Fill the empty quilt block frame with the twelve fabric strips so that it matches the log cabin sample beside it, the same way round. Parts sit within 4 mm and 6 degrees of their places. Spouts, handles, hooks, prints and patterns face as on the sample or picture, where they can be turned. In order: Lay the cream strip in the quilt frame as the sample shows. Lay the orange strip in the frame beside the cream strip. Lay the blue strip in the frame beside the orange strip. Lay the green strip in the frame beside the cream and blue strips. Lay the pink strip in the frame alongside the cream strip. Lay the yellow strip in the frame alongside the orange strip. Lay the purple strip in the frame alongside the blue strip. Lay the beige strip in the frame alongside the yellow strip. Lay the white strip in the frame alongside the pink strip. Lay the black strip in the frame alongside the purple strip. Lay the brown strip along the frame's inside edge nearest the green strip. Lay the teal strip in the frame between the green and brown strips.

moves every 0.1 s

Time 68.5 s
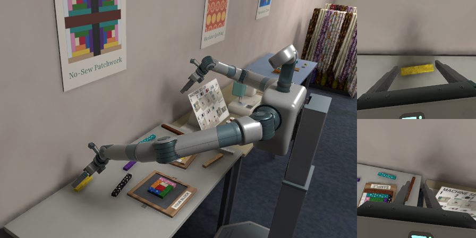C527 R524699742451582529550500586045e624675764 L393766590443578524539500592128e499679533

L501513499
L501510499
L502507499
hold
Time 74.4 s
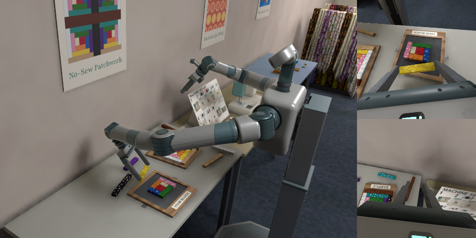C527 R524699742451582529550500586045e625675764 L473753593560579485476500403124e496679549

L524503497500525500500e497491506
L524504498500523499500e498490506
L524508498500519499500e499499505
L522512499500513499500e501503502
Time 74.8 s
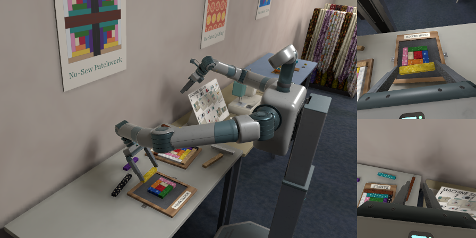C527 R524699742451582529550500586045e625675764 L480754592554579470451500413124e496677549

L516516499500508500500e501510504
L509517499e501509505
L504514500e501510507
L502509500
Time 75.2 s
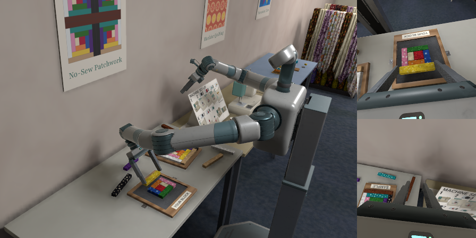C527 R524699742451582529550500586045e624675764 L483759592552578466445500416124e496679549

L502505500
hold
L501500499
hold
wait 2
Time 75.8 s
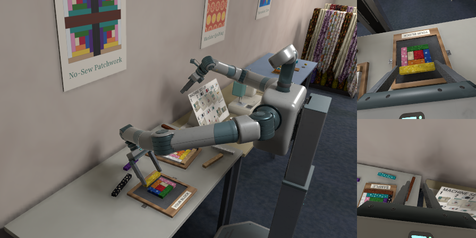C527 R524699742451582529550500586045e625675764 L484761592552579466445500416124e496680549

hold
L500499499
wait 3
L501503500
L501506501
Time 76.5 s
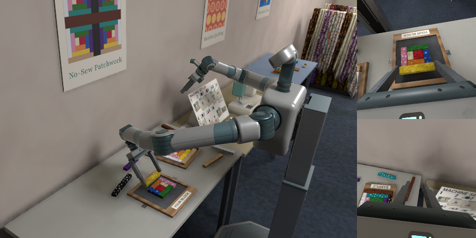C527 R524699742451582529550500586045e625675764 L483761592552579466445500416124e496680549

L501511501
L501514500
L502514499
L502511499
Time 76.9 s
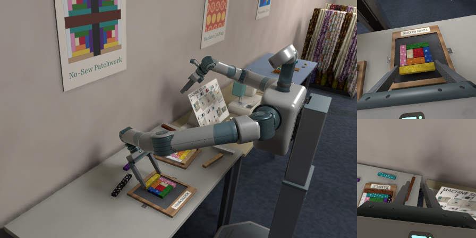C527 R524699742451582529550500586045e625675764 L483765592552579466445500416124e497682551

L503507499
L502504499
L502502499
hold
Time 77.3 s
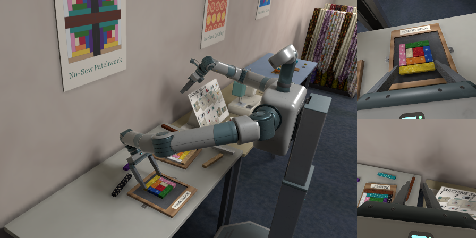C527 R524699742451582529550500586045e625675764 L484767592552579466445500416124e497683551

hold
L501499500500500500510
hold
hold
hold
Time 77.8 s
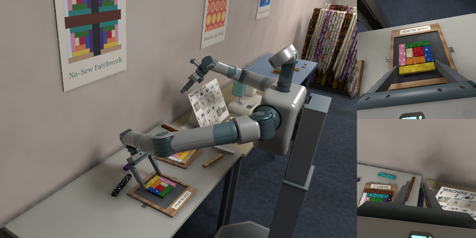C527 R524699742451582529550500586045e625675764 L484768592552578466445500416128e497684551

L501499499
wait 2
L501491500
L500483502500499501500
L495477510502499504500
L488476518505499508500
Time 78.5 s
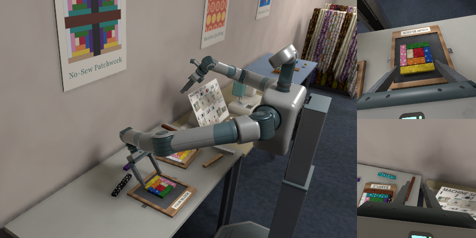C527 R524699742451582529550500586045e625675764 L483765593552579466446500416128e497681550

L481480528509498513500
L476484535511497517500
L474489538513497519500
L473491540513497521500
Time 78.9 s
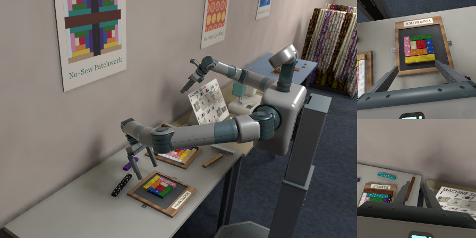C527 R524699742451582529550500586045e625675764 L477759601541588474448500415128e496677549

L472493539513497521500
L472495539513497521500e499491499
L471496540513497522500e499492500
L471497539513496522500
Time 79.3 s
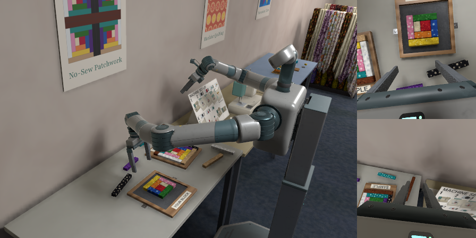C527 R524699742451582529550500586045e625675764 L467757615517598489451499413128e495673548

L471498540513496522500
L471499540513497522500
L472500539512497521500
L473502538511498520500
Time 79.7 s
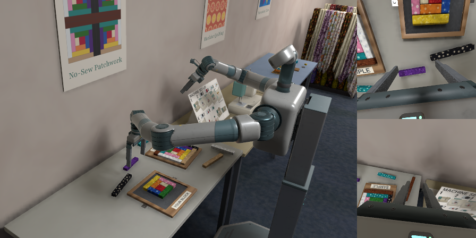C527 R524699742451582529550500586045e624675764 L457757627493600502454499411128e495673549

L477506533509498516500
L481511528507499512500
L488515518
L493517509
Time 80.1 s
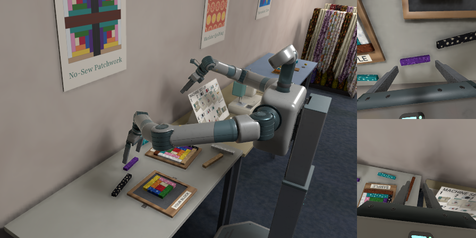C527 R524699743451582529550500586045e624675764 L450760636479597510456499410128e495676552

L498514503
L500510500
L501505499
hold
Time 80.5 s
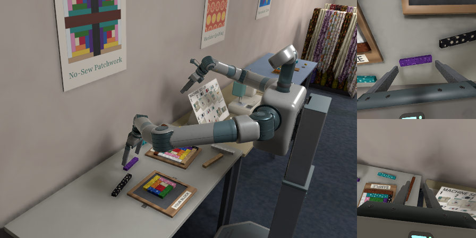C527 R524699742451582529550500586045e624675764 L449764637478597510456500410128e496678553

hold
hold
L501505500
L502511500500499500500
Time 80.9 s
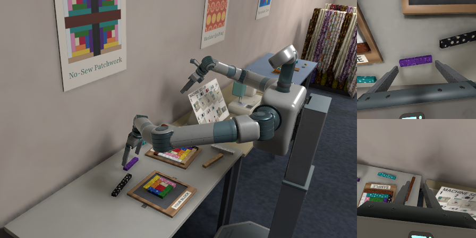C527 R524699742451582529550500586045e624675764 L449765637478597510456500410128e496678553

L502515500
L502515500
L502512500
L502508499
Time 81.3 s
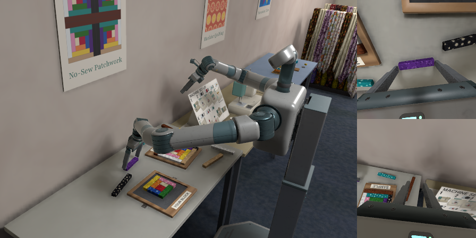C527 R524699743451582529550500586045e624675764 L450770638478597510457499410128e496681554

hold
hold
hold
L501499500501500500492
hold
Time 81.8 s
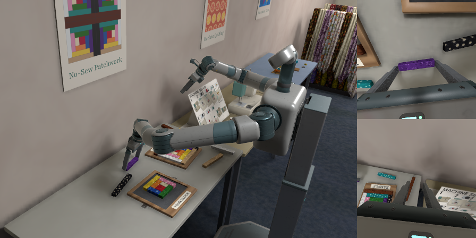C527 R524699743451582529550500586045e624675764 L450771638478597510457500410124e496681554

hold
hold
L500499499500500500495
hold
hold
L501499500
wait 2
L501491499
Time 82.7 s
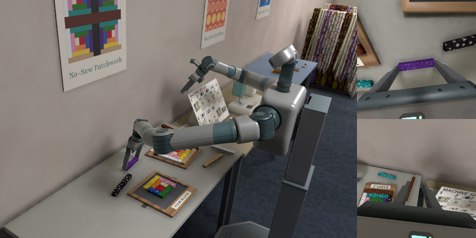C527 R524699743451582529550500586045e624675764 L450771638478597511457500410124e496682554

L502483498
L504473491500497500500
L509469482500493500500
L513471472500486500500
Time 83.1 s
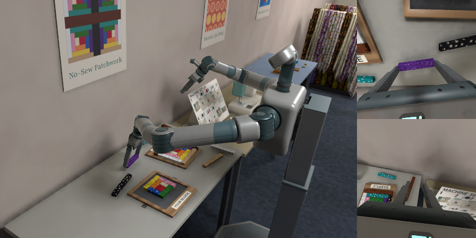C527 R524699743451582529550500586045e624675764 L451763635477597510461500408124e496678551

L516475465500481500500
L517481461500477499500
L517486460500476499500
L517489461500475499500
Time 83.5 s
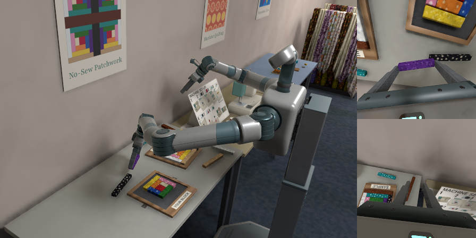C527 R524699742451582529550500586045e624675764 L456758625476597505480500402124e497675541

L517490462500475500500
L517491462499475500500
L517492461499475500500
L517493461499475500500
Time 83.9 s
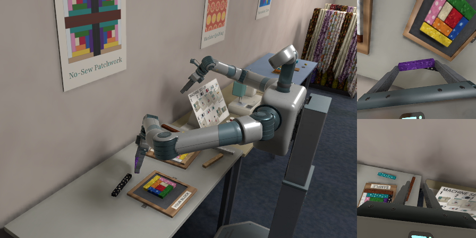C527 R524699742451582529550500586045e624675764 L462755611475597497511500401124e498674533

L518495462500475500500e506497477
L518495462500475500500e506496478
L518496462500476499500
L518496462500476499500
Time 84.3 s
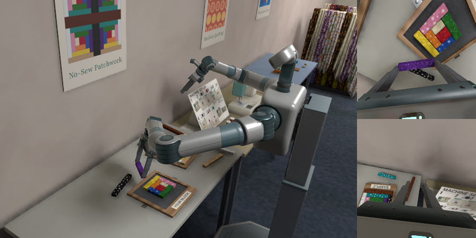C527 R524699742451582529550500586045e624675764 L467754599477597491537500407124e501672524

L518497461500475499500
L519498461500475500500
L518499461499475500500
L519500460499475500500
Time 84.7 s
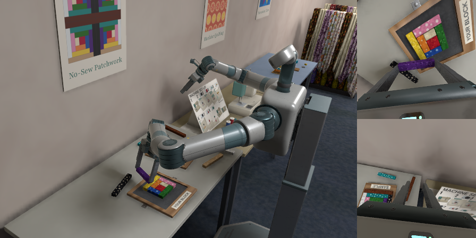C527 R524699742451582529550500586045e624675764 L473754587480597485561500421124e504672516

L519500461500475500500
L520502460500476500500
L519505461500478500500
L518510465500483500500
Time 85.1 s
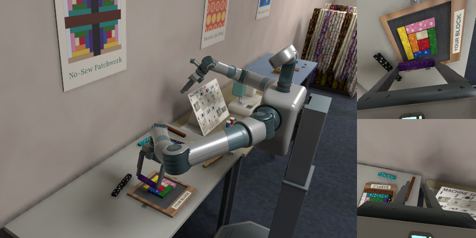C527 R524699742451582529550500586045e624675764 L478754577484597482578501437124e509672508

L515514471500488500500
L510517481
L506517490
L502514496
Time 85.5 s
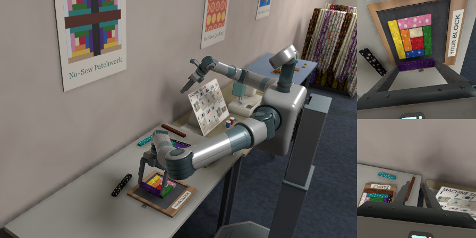C527 R524699742451582529550500586045e624675764 L482760569486597480584501445124e512674503

L501510499
hold
L501502500500500500500
hold
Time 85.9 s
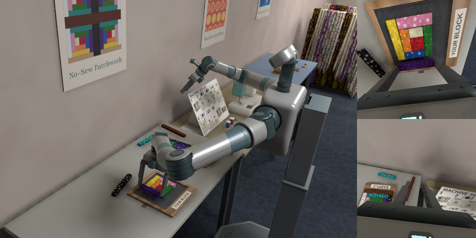C527 R524699742451582529550500586045e624675764 L482762569486597480584500445124e512675503

L501499500
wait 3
L502501501
L502505502499500500500
L502510502
L502514501e496504508
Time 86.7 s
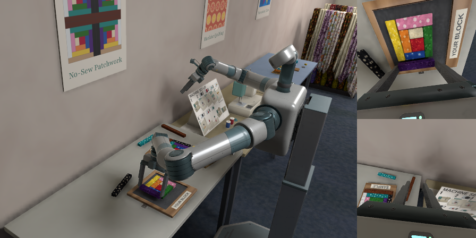C527 R524699742451582529550500586045e624675764 L482763569487597480584500445124e511676504

L502513501
L502511501
L502506501
L502504501
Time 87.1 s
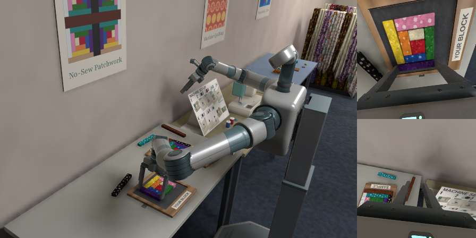C527 R524699742451582529550500586045e624675764 L482768570487597479584500446124e511677505

hold
hold
hold
hold
L501499500500500500510
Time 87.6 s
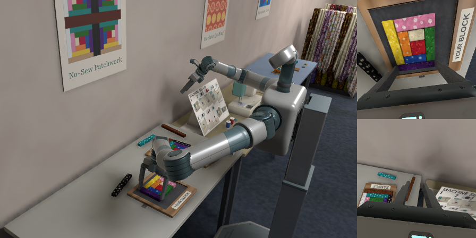C527 R524699742451582529550500586045e624675764 L482768570487597479584500446124e511677505

hold
hold
hold
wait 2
L502491500
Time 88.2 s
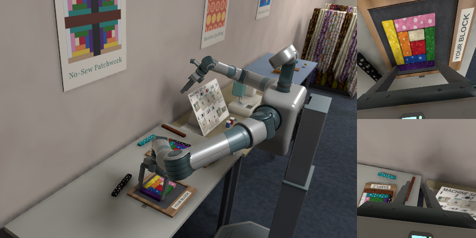C527 R524699742451582529550500586045e624675764 L482768570487597479584500446128e511677505

L503483502
L512477510502500499500
L523475520503500498460
L536478533505501497460
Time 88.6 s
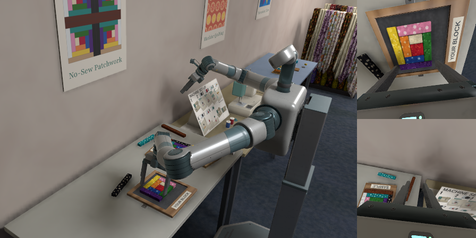C527 R524699742451582529550500586045e624675764 L485763572487597480584500445128e511675505

L546481543507502495460
L553486549509503493460
L556488551510503492460e489505523
L557491552511503492486e489507526
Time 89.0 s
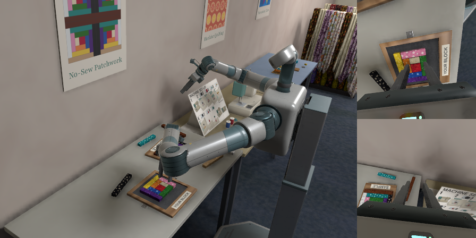C527 R524699742451582529550500586045e624675764 L499758587493599489582500443048e508676510

L557492552511503492500e488507529
L557493553511503492500
L557494553511503491500
L557495554511503491500
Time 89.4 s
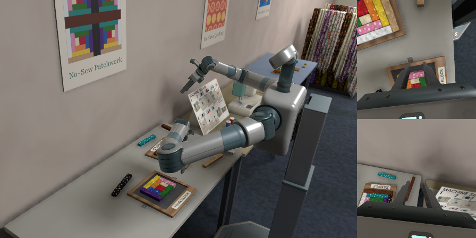C527 R524699742451582529550500586045e624675764 L519756606502600503580500440045e504679520

L557496554511503491500
L556496555512503491500e492518540
L555496555512503491500e493517541
L555497555511503491500
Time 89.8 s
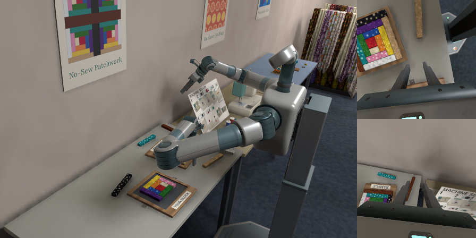C527 R524699742451582529550500586045e624675764 L535755624511598514578500438045e501685532

L555497555511503491500
L556498554511503491500
L557499553511503491500
L559499550510503491500
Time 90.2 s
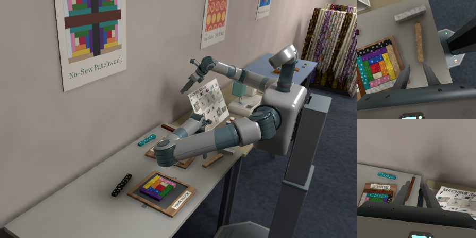C527 R524699743451582529550500586045e624675764 L552755641521595525576501435045e500692547

L561500548510503491500e508529547
L561501548510503491500e511530547
L560502547510503491500e515531547
L556505546509502492500e517532545
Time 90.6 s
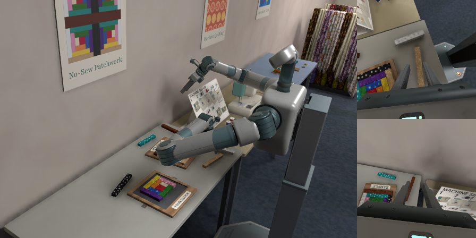C527 R524699743451582529550500586045e624675764 L571755657530589533574500433045e503702563

L551507543508502493500
L543510536
L533513527504501497500
L520515517
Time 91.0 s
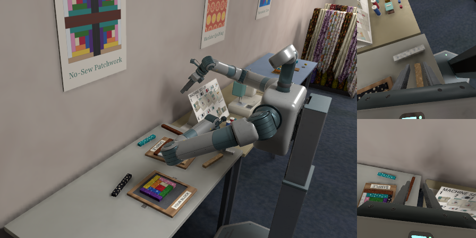C527 R524699743451582529550500586045e624675764 L584759669535586538573500432045e508711576

L510516508
L504514502
L501510499
L500506498
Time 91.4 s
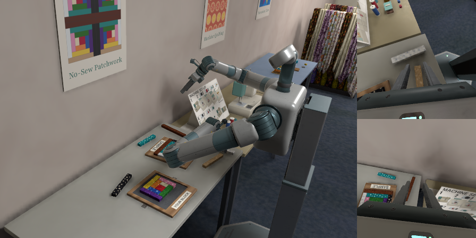C527 R524699743451582529550500586045e624675764 L585763670536585539573501432045e511715577

hold
L500500499
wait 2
L500505498
L500511497499500500500
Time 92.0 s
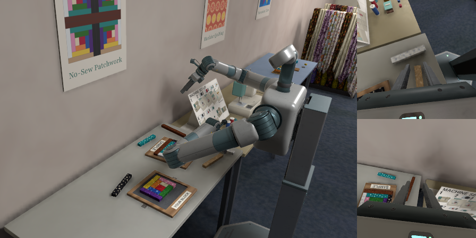C527 R524699743451582529550500586045e624675764 L585764670536585539573501432045e511715577

L500516496
L500515497
L500512498
L500508498
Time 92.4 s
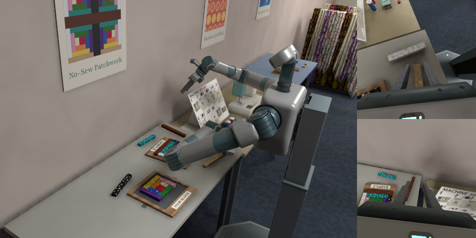C527 R524699743451582529550500586045e624675764 L585769670536585538573500432045e512718575

hold
hold
L501500499
L501499499500501500478
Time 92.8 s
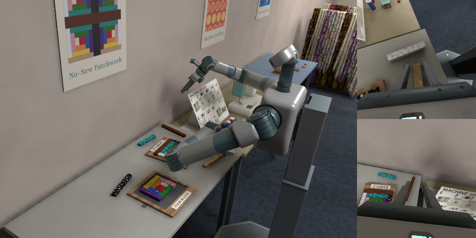C527 R524699743451582529550500586045e624675764 L585770669536585538573500432045e512718575

hold
hold
hold
hold
L500499499500500500495
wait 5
L500500498
hold
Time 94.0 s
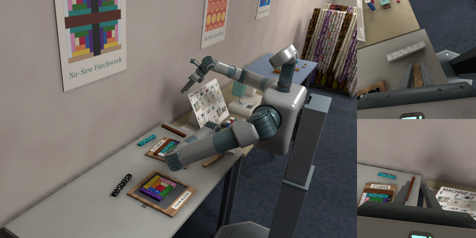C527 R524699743451582529550500586045e624675764 L585770669536585537572500431026e512718575

hold
hold
L501491499
L499483498
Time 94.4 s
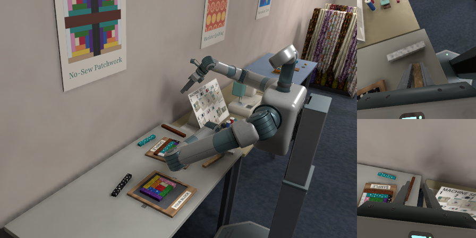C527 R524699743451582529550500586045e624675764 L585770669536586537572500431026e512718575

L491474494501499500500
L479471487
L464472479500498500500e479471467
L451476472500498500500e477466453
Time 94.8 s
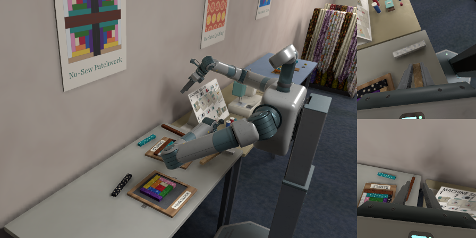C527 R524699743451582529550500586045e624675764 L578761665535585538573500432026e508712571

L443480467500497500500
L439484465500497500500
L437487464500496500500
L437489465500496500500
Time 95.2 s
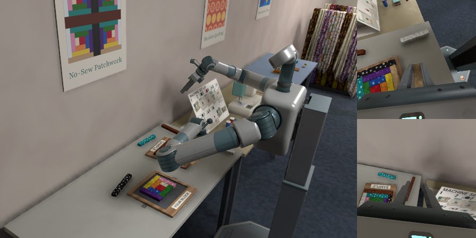C527 R524699743451582529550500586045e624675764 L561756656534585539575500434026e503702552

L437491464500496500500
L436491465500496500500
L436493464e502473448
L436494465500496500500
